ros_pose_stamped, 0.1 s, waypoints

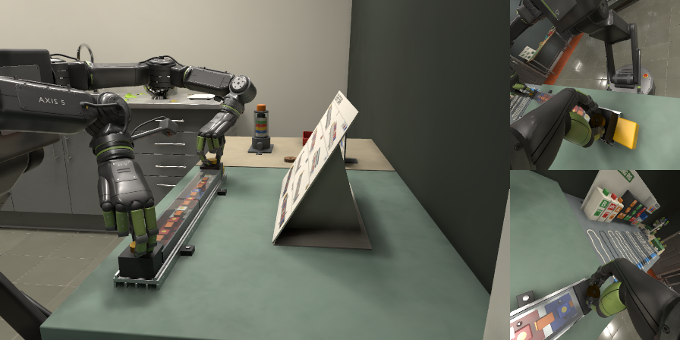R 483 -287 69, 0 1 -100, 59 -81 -1, 19, tips 14 29 124, 24 61 125, 6 65 125, -10 43 56, -22 42 51. L 481 259 68, 0 0 -100, 69 72 0, 19, tips 15 -29 124, 23 -65 125, 7 -63 125, -10 -43 56, -22 -41 51. Base. Camera 743 -874 368, -12 95 -28, 99 12 0
right_pose: {position: {x: 0.4835, y: -0.2874, z: 0.0689}, orientation: {x: -0.950, y: -0.311, z: 0.000, w: 0.004}}
right_gripper: {position: 0.0190}
right_thumb: {thumb_x: 0.0140, thumb_y: 0.0295, thumb_z: 0.1239}
right_index: {index_x: 0.0242, index_y: 0.0615, index_z: 0.1250}
right_middle: {middle_x: 0.0062, middle_y: 0.0655, middle_z: 0.1252}
right_ring: {ring_x: -0.0102, ring_y: 0.0428, ring_z: 0.0560}
right_little: {little_x: -0.0220, little_y: 0.0421, little_z: 0.0509}
left_pose: {position: {x: 0.4810, y: 0.2589, z: 0.0683}, orientation: {x: 0.375, y: 0.927, z: 0.000, w: 0.002}}
left_gripper: {position: 0.0195}
left_thumb: {thumb_x: 0.0151, thumb_y: -0.0295, thumb_z: 0.1240}
left_index: {index_x: 0.0234, index_y: -0.0650, index_z: 0.1250}
left_middle: {middle_x: 0.0067, middle_y: -0.0629, middle_z: 0.1250}
left_ring: {ring_x: -0.0099, ring_y: -0.0432, ring_z: 0.0556}
left_little: {little_x: -0.0217, little_y: -0.0414, little_z: 0.0508}
base: {forward: 0.0000, left: 0.0000, turn_left: 0.000}

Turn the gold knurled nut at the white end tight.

right_pose: {position: {x: 0.4850, y: -0.2895, z: 0.0714}, orientation: {x: -0.966, y: -0.259, z: 0.002, w: -0.001}}
right_gripper: {position: 0.0040}
right_thumb: {thumb_x: 0.0174, thumb_y: 0.0645, thumb_z: 0.1079}
right_index: {index_x: 0.0215, index_y: 0.0473, index_z: 0.1198}
right_middle: {middle_x: 0.0050, middle_y: 0.0483, middle_z: 0.1173}
right_ring: {ring_x: -0.0103, ring_y: 0.0430, ring_z: 0.0556}
right_little: {little_x: -0.0214, little_y: 0.0416, little_z: 0.0510}
left_pose: {position: {x: 0.4780, y: 0.2598, z: 0.0674}, orientation: {x: 0.432, y: 0.902, z: 0.001, w: -0.005}}
left_gripper: {position: 0.0048}
left_thumb: {thumb_x: 0.0195, thumb_y: -0.0645, thumb_z: 0.1081}
left_index: {index_x: 0.0209, index_y: -0.0463, index_z: 0.1178}
left_middle: {middle_x: 0.0052, middle_y: -0.0465, middle_z: 0.1163}
left_ring: {ring_x: -0.0101, ring_y: -0.0435, ring_z: 0.0554}
left_little: {little_x: -0.0213, little_y: -0.0414, little_z: 0.0507}
base: {forward: 0.0007, left: 0.0000, turn_left: 0.000}
